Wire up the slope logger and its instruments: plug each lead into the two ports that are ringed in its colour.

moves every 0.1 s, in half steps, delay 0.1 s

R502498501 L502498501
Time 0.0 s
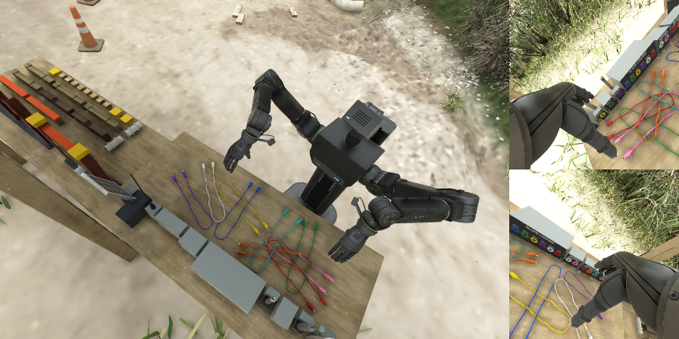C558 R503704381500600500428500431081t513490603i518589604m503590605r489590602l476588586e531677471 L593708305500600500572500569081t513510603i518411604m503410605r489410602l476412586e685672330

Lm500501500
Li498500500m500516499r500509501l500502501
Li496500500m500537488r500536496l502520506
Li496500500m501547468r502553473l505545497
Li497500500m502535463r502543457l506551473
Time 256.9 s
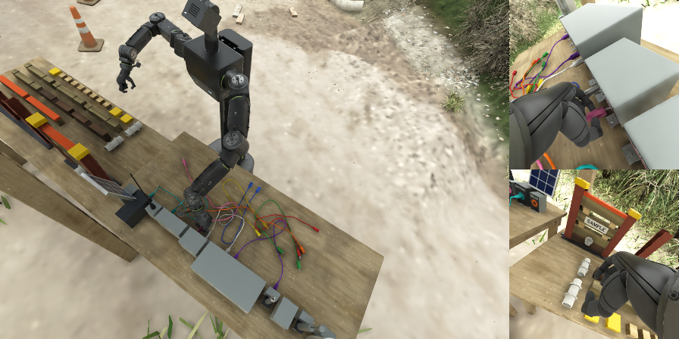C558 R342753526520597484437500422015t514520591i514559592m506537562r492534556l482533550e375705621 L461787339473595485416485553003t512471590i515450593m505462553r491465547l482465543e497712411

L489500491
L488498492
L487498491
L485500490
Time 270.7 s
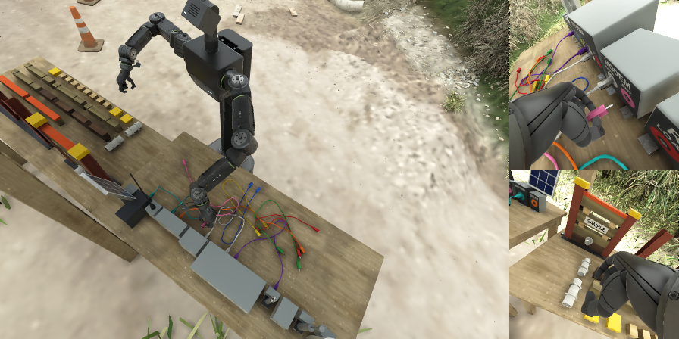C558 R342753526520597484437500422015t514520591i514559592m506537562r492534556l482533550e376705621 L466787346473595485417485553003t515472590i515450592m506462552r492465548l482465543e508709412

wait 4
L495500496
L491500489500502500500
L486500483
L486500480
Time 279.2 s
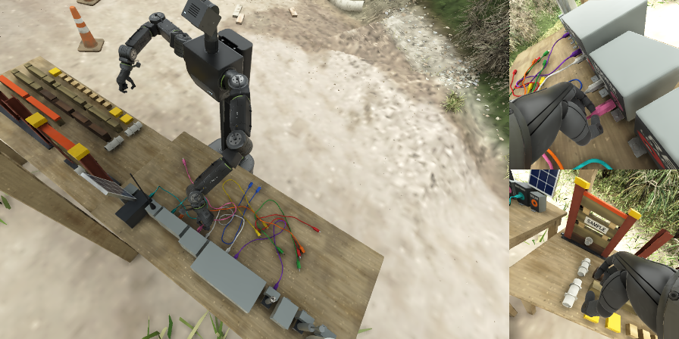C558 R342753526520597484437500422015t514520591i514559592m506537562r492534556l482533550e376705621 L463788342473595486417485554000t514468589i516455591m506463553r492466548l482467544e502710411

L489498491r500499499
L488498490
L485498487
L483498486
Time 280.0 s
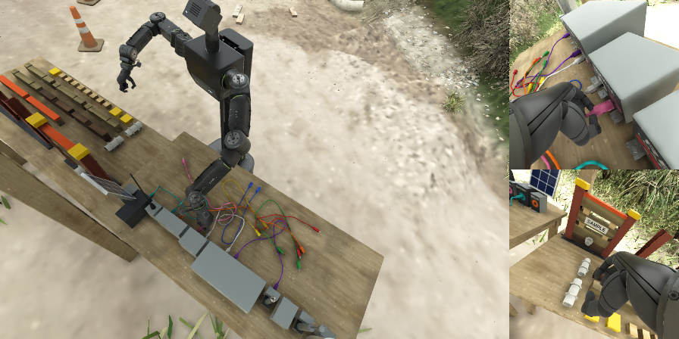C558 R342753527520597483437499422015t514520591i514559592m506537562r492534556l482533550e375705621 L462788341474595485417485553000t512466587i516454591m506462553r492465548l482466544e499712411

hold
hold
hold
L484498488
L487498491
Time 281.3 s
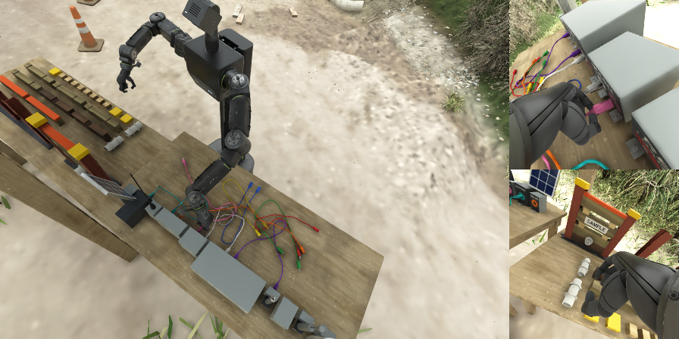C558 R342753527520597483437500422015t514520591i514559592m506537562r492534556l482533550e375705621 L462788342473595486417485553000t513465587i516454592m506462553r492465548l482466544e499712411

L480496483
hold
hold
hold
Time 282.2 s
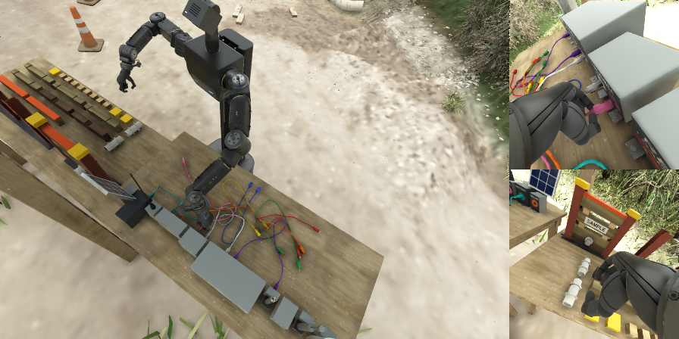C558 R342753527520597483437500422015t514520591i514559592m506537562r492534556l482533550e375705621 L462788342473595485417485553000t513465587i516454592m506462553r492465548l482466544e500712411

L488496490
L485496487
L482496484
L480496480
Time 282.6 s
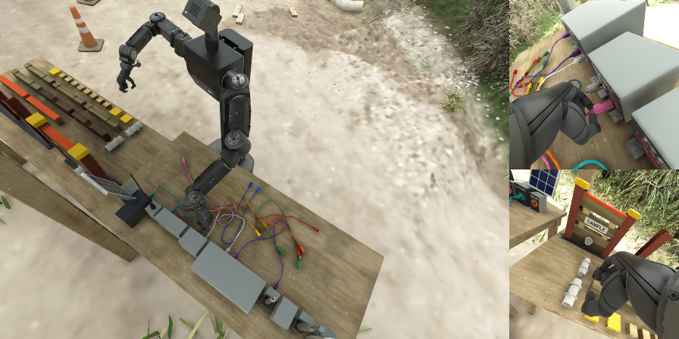C558 R342753527520597483437500422015t514520591i514559592m506537562r492534556l482533550e375705621 L462788342473595486417485553000t513465587i516454592m506462553r492465548l482466544e500712411

L479498479
L479498479
hold
hold
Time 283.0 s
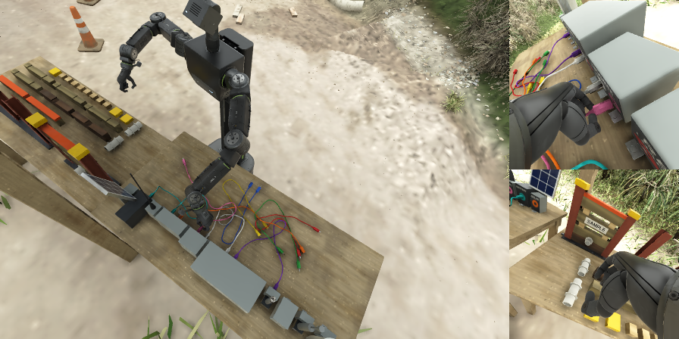C558 R342753527520597483437499422015t514520591i514559592m506537562r492534556l482533550e375705621 L462788341473595485417485553000t512465587i516454592m506462553r492465548l482466544e498712412

hold
L489496491t505487493i505519486r500499499l500499499e501490498
L500496500t505484491i505521484r500499500l500499500e518484497
L503498503t504490495i503514489m500501502r500500501l500500501e523486498
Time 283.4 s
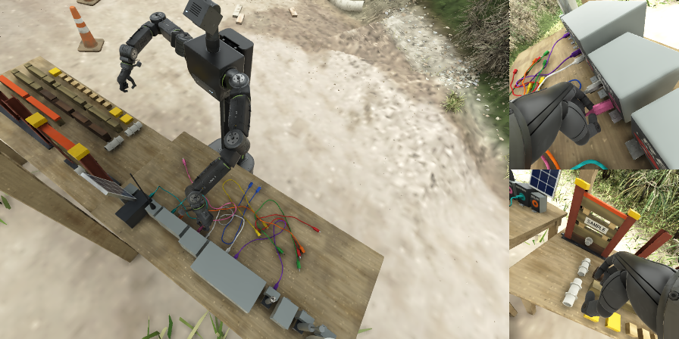C558 R342753527520597483437500422015t514520591i514559592m506537562r492534556l482533550e375705621 L462788342473595485417485553000t513465587i516455592m506462553r492465547l482465543e499712411

L503496503t502503502i500501497m500502506r500501505l500501502e513488498
Lt501512504i499490500m499500506l501502505
L499494502t501514504i499488500m499500506l500501503
Li499489500m500500505r500500502l500500502
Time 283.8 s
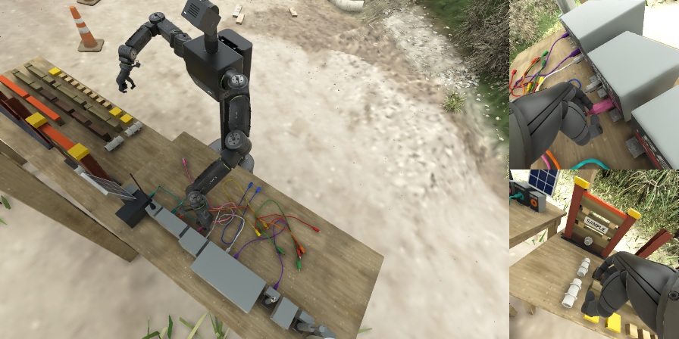C558 R341753526520597484437500422015t514520591i514559592m506537562r492534556l482533550e375705621 L462788342473595486417485554007t514474590i515446591m505463559r492466552l482467547e501710411

Lt500504501i499494500r500500502l500500501
L500498497i500499500l501501502
L498496490i500502500r500500502l500500501
L493496486l500500501
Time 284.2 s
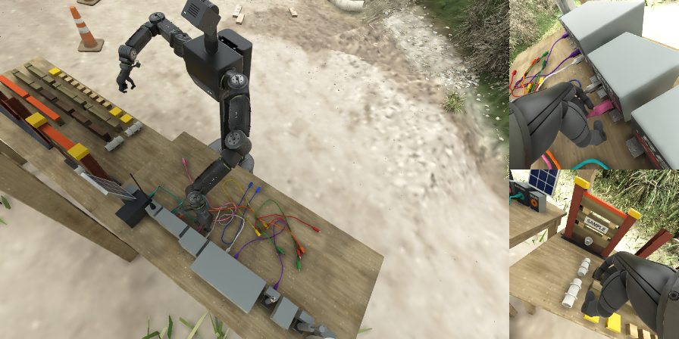C558 R342753526520597484437500422015t514520591i514559592m506537562r492534556l482533550e376705621 L462788341473595486417485554013t514478591i514442591m506463563r492466554l482468549e501710411

L492496485l500500501
hold
hold
hold
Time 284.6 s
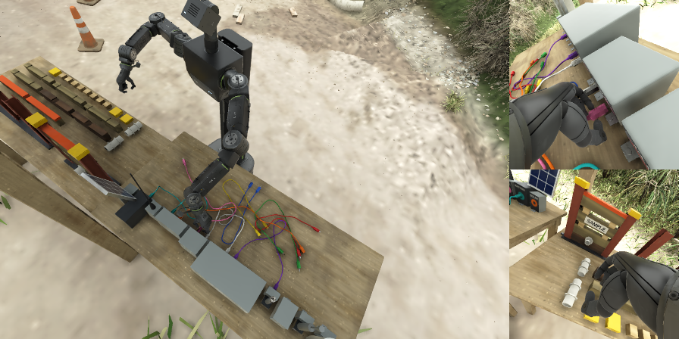C558 R341753526520597484437500422015t514520591i514559592m506537562r492534556l482533550e376705621 L461787339473595486417485554012t514478591i514443591m506463563r492466555l482468550e498711411

Lt500498499i500502500
Lt500496499i500505500
hold
Lt500497500i500505500
L502498501i500505500
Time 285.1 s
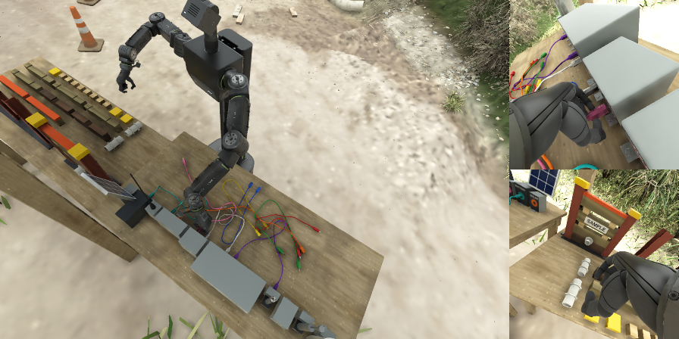C558 R342753526520597484437500422015t514520591i514559592m506537562r492534556l482533550e376705621 L461787339473595486417485554007t514475590i515447592m506463563r492466555l482468550e498711411

Lt500502500i500501500
Lt501493496i502508495m500500498r500500499l500499499
Lt502483491i503516489m500500497r500500497l501500498
Lt503478487i504520485l501500498
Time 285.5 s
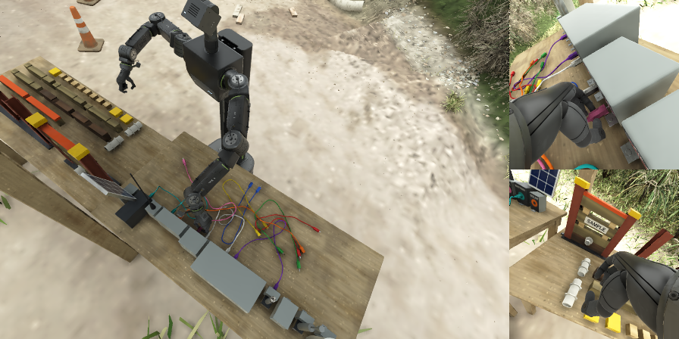C558 R342753526520597484437500422015t514520591i514559592m506537562r492534556l482533550e376705621 L461787339473595486417485554004t514474590i516450591m506463562r492466554l482467549e498711411

Lm500500497l501500498
L500498500t503479487i503521485r500500498l500500498
Lm500500497r500500498l500500498
Li504521485r500500498l500500498
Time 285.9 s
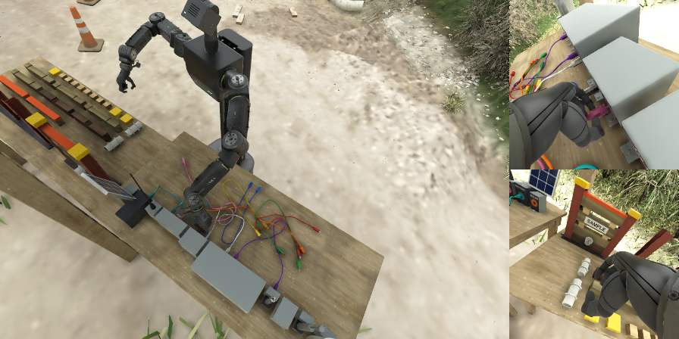C558 R342753526520597484437500422015t514520591i514559592m506537562r492534556l482533550e376705621 L461787339473595486417485554003t514472589i516450591m506463558r492466551l483467547e498711411

Lm500500497r500500498
hold
Lm500500498r500499498l500499499
hold
Lm500499498l500499499
L503498503
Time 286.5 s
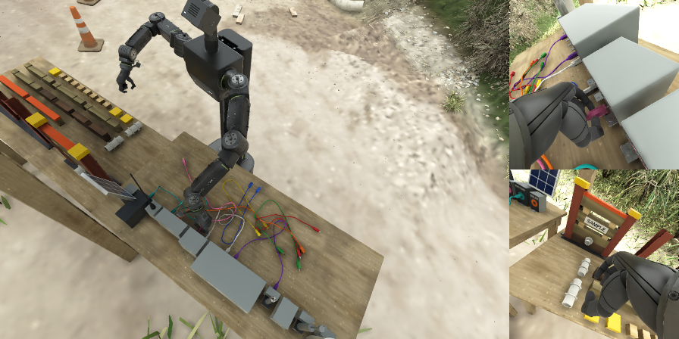C558 R342753526520597484437500422015t514520591i514559592m506537562r492534556l482533550e376705621 L461787339473595486417485554003t514471589i515450591m506463553r492465548l482466544e498711411

L503498505r499499499l500499499
L505498507
hold
L505498507
L505498507
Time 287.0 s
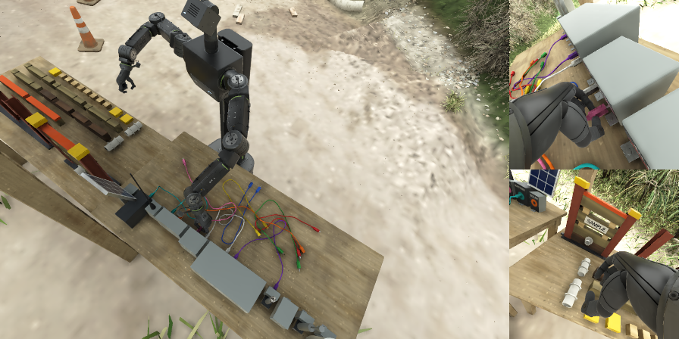C558 R341753526520597484437500422015t514520591i514559592m506537562r492534556l482533550e376705621 L461787339473595486417485554003t515472589i515450591m506462553r491464547l482465543e499711411

hold
hold
hold
hold
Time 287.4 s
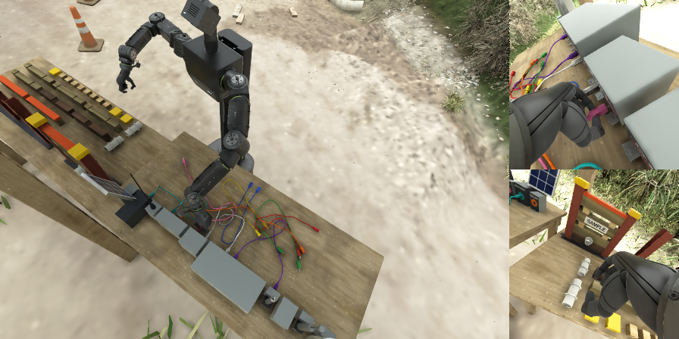C558 R342753526520597484437500422015t514520591i514559592m506537562r492534556l482533550e376705621 L461787340473595486417485554003t515472589i515450591m506462553r491464547l482465543e499710411

L506498505
L508498509
L511498515
L514498517
L514498520
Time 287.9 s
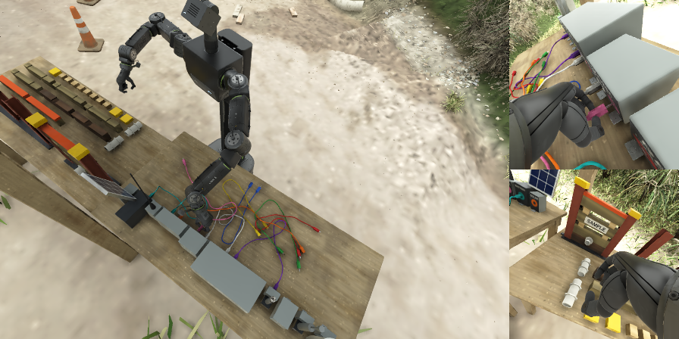C558 R342753526520597484437500422015t514520591i514559592m506537562r492534556l482533550e376705621 L462787342473595486417485554003t515472589i515450591m506462553r491464547l482465543e502710411

L514500520
L517498523
L516498524
L514498520
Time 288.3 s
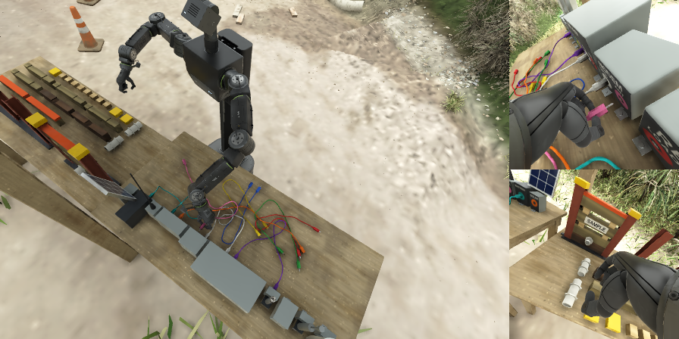C558 R342753526520597484437500422015t514520591i514559592m506537562r492534556l482533550e376705621 L465787345473595486417485554003t515472589i515450591m506462553r491464547l482465543e506709411

L511498515
hold
hold
hold
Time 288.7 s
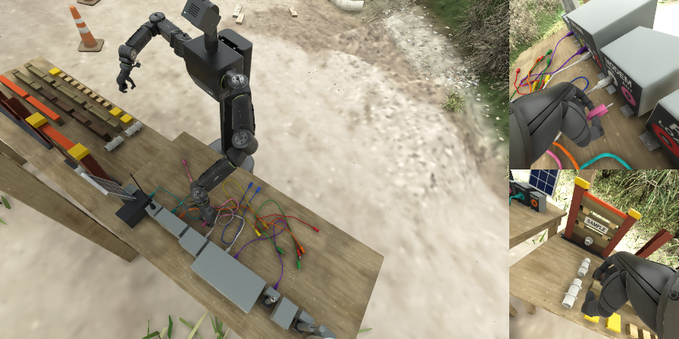C558 R342753526520597484437500422015t514520591i514559592m506537562r492534556l482533550e376705621 L466787346473595486417485554003t515472589i515450591m506462553r491464547l482465543e508708412

hold
L495500496
L492500491
L488500484
L487500481500502500500
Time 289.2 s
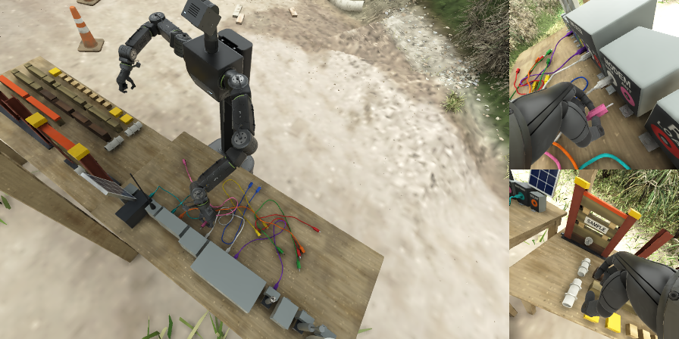C558 R342753526520597484437500422015t514520591i514559592m506537562r492534556l482533550e376705621 L465787346473595486417485554003t515472589i515450591m506462553r491464547l482465543e506709411

L489500482
L491500486
L492498488
L492498491
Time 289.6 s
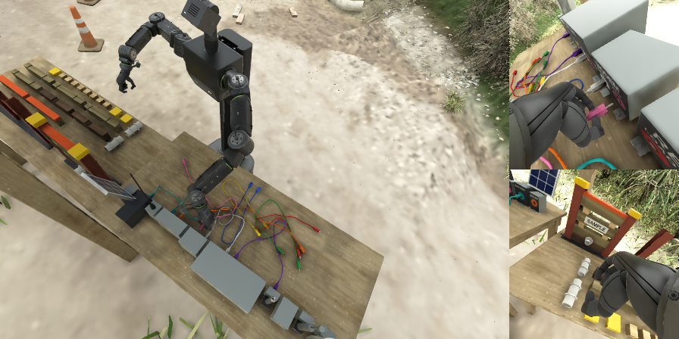C558 R342753526520597484437500422015t514520591i514559592m506537562r492534556l482533550e376705621 L463788343473595486418485555003t515472589i515450591m506462553r491464547l482465543e503710411

L494498489
L495500490
hold
hold
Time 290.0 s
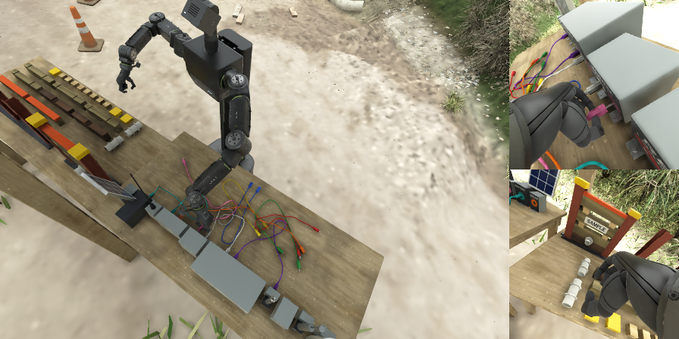C558 R342753526520597484437500422015t514520591i514559592m506537562r492534556l482533550e376705621 L462788341473595486418485555003t515472589i515450591m506462553r491464547l482465543e501711411

L500498500
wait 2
L498498499
L495498496
L494498492
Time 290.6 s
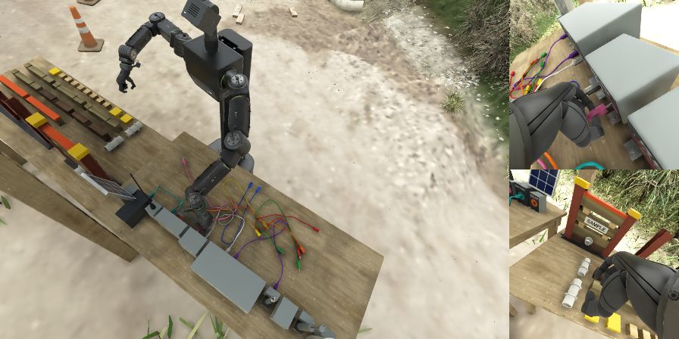C558 R342753526520597484437500422015t514520591i514559592m506537562r492534556l482533550e376705621 L461788340473595486418485555003t514471589i515450591m506462553r491464547l482465543e500711411

L492498491
L492498491
L491500492
L491500492
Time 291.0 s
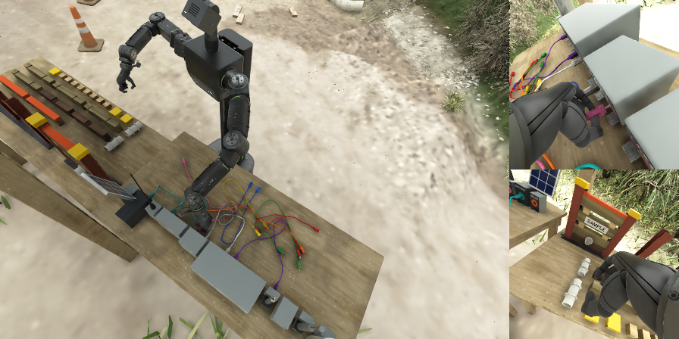C558 R342753526520597484437500422015t514520591i514559592m506537562r492534556l482533550e375705621 L461787339473595486418485555003t513471589i515450591m506462553r491464547l482465543e498712411

L491500492
hold
Lt505480488
hold
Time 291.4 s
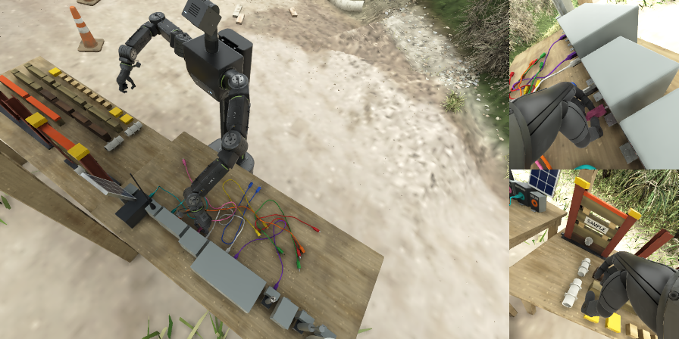C558 R342753526520597484437500422015t514520591i514559592m506537562r492534556l482533550e375705621 L461787339473595486418485554003t513471589i515450591m506462553r491464547l482465543e497712411

hold
L496500499t506482490i505520486
L500498500t504487493i503515491
L503498503t501495498i501506498
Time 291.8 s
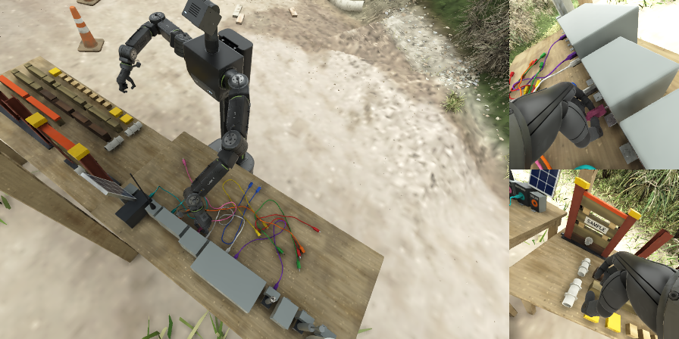C558 R342753526520597484437500422015t514520591i514559592m506537562r492534556l482533550e375705621 L460787339473595486418485555003t513471589i515450591m506462553r491464547l482465543e497712411

L503498505t499500500i500500501
Lt500501500i500499500
L502500504t500501499i500499499
Lt500502500i500499499
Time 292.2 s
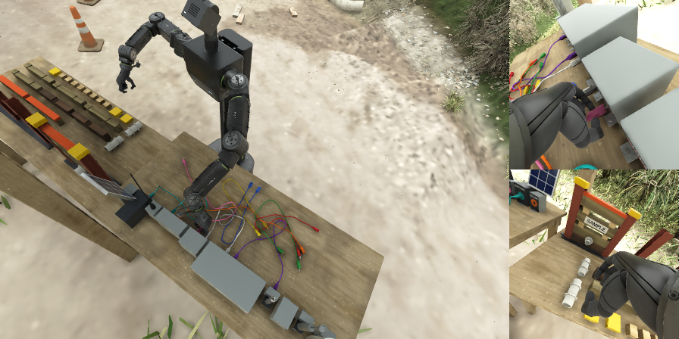C558 R341753526520597484437500422015t514520591i514559592m506537562r492534556l482533550e376705621 L460787339473595486418485555006t513473589i515447592m506462553r491464547l482465543e498712411

L503498503t499504500i499497499
L506498508t499504500
L510498516t500502500i500497500
L513500522e523486498
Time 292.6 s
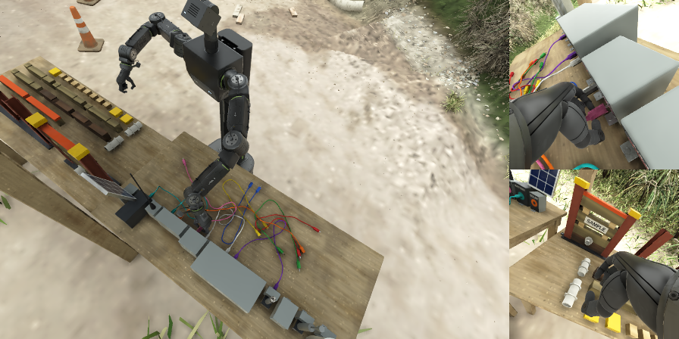C558 R341753526520597484437500422015t514520591i514559592m506537562r492534556l482533550e376705621 L461787340473595486418485555011t512477589i515445591m506462553r491464547l482465543e499711411

L513498522t501500501m500501504r500500501l500501501
L512498516t501500501m500502506r500502506l500502504
Lt501500501m500501506l500501504
Lm500500505r500501502
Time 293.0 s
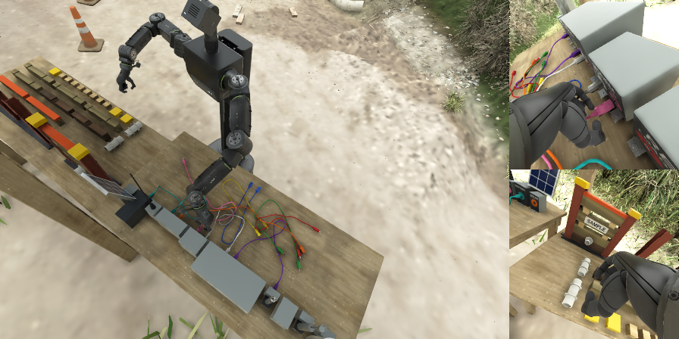C558 R342753526520597484437500422015t514520591i514559592m506537562r492534556l482533550e376706621 L462787343473595486418485555011t513477590i515443591m506464557r491466551l482467546e503709411

Lt501498500i500502500m500499504r500500503l501500504
Lt501495500i500504500r500500503
Li500504500
Li500504500
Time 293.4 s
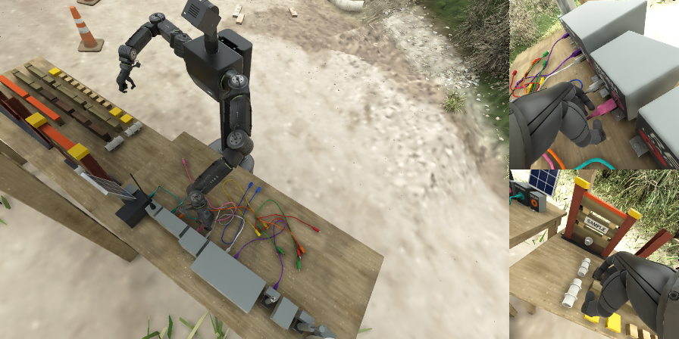C558 R342753526520597484437500422015t514520591i514559592m506537562r492534556l482533550e376706621 L463787343473595486418485555007t514475590i515446591m506463562r491466555l482467550e503709411

Li500504500
L500500500t500499500i500504500
Lt500499500i500504500
Lt500497500i500504500
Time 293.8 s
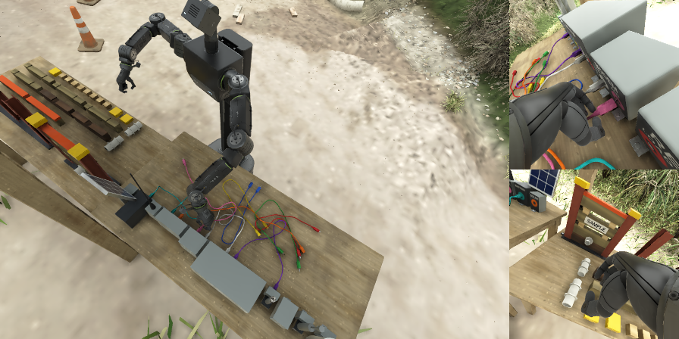C558 R342753526520597484437500422015t514520591i514559592m506537562r492534556l482533550e376706621 L463788343473595486418485555003t514472590i515451591m506463562r491466555l482467550e503709411

Lt500497500i501505500
Lt500496500i500499500
Lt500499499i500502499
Lt501493496i501508496m500500498r500500498l500500498
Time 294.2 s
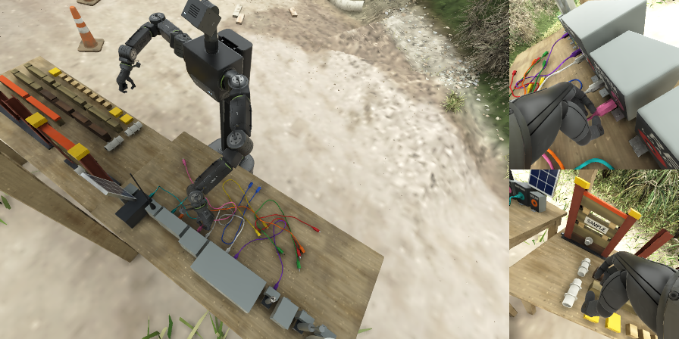C558 R342753526520597484437500422015t514520591i514559592m506537562r492534556l482533550e376706621 L463788343473595486418485555000t514470591i515452592m506463562r491466555l482467550e503710411

Lt502488493i503514492m500500497
Lt502486492i503515491r500500497
Lt502485492i503514491m500500497l501500498
Lt502485491i503515490r500500498
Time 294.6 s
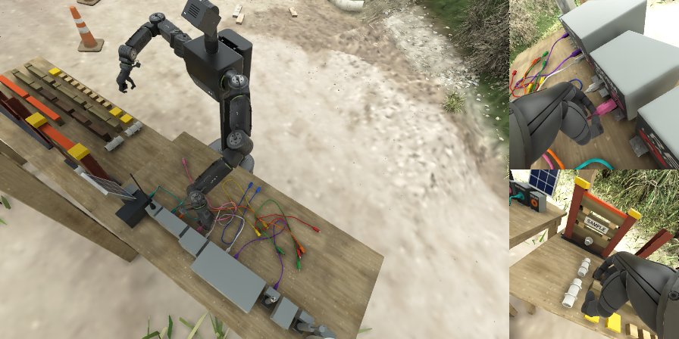C558 R342753526520597484437500422015t514520591i514559592m506537562r492534556l482533550e376706621 L463788343473595486418485555000t515469590i516455591m506463559r491466553l482467548e503710411

Lt502484491m500500497r500500498l501500498
Lr500500498l500500498
Lm500500497r500500498
hold
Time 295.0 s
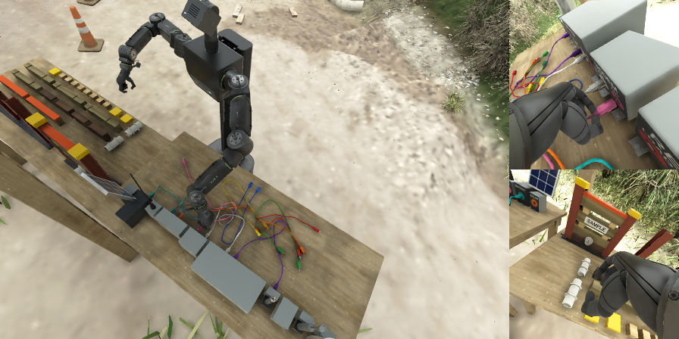C558 R342753526520597484437500422015t514520591i514559592m506537562r492534556l482533550e376706621 L463788343473595486418485555000t515468590i516455591m506463556r492466550l482467546e503710411

L500498500m500500498r500499498l500499498
L498498499
L497496497
L494496495m500499499r500499499l500499499
L491498495
